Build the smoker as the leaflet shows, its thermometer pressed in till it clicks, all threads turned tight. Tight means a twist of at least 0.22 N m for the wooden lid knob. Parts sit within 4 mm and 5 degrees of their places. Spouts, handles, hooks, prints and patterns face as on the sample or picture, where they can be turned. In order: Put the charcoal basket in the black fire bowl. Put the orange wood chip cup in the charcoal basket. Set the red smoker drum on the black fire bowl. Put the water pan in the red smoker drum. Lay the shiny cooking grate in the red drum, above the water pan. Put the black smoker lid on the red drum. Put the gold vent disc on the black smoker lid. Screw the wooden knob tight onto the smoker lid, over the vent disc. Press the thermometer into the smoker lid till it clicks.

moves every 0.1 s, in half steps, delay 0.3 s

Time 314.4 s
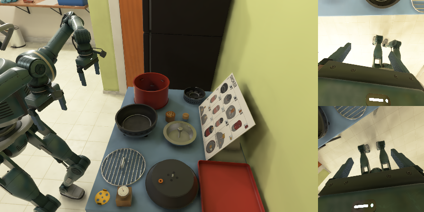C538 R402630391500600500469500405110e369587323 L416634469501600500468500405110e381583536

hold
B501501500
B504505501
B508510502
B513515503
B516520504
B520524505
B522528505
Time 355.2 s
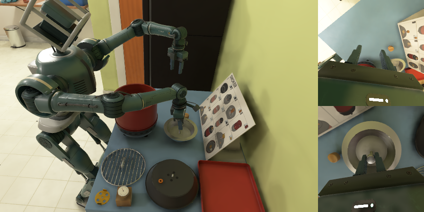C538 R532679435514599496476500403023e458621401 L528641510500600500569500428054e471595558

R493394503
R481396506
R467402509
R452412514
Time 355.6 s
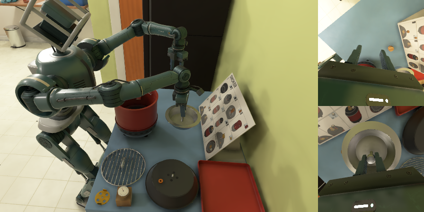C538 R533656435514599496477500403023e458610404 L528641510500600500569500428054e471595558

R438420517
R425434523
R416446527503500501500
R408460528
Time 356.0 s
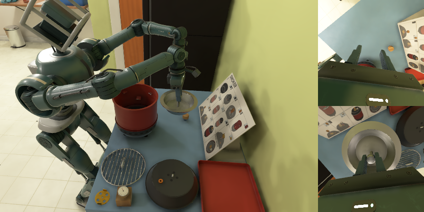C538 R524636437514599496477499403023e455598401 L528641510500600500569500428054e471595558

R403472528e477470462
R402482530e477474466
R400494531e479480472
R402514530
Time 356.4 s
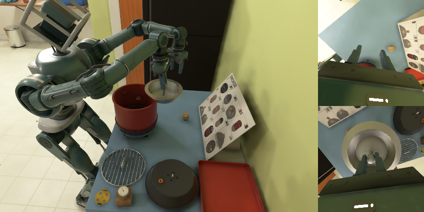C538 R505625443514599497477500403023e450590391 L528641510500600500569500428054e471595558

R408534530
R426558525
R445578519
R468582511
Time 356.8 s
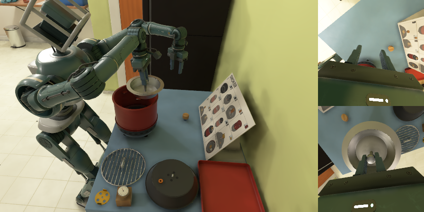C538 R484625449514599497477500403023e445586384 L528641510500600500569500428054e471595558

R484570504
R496546502
R500526500
R498512501
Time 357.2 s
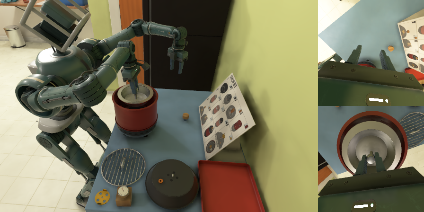C538 R473641452514599497476500403023e446590381 L528641510500600500569500428054e471595558

R500506500
hold
hold
hold
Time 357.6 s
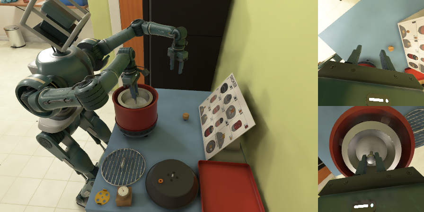C538 R473647452513599497477500403023e448594380 L528641510500600500569500428054e471595558

R499512498497500499500
R499530498
R499544498e504510500
R499550498e506516500
R500548500
